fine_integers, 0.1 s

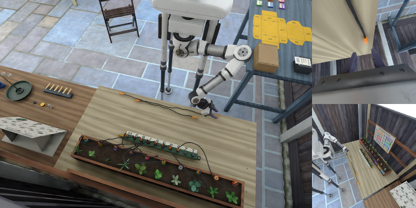R 502 320 54, -3 76 -65, -100 -4 -1, 43. Base. Camera 1146 114 1151, -48 -16 -86, -29 96 -2
50199,31971,5402,-17494,16720,7969,4307,0,0,0

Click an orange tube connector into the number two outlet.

50168,31953,5320,-17449,16765,7995,4307,-19,-2,0
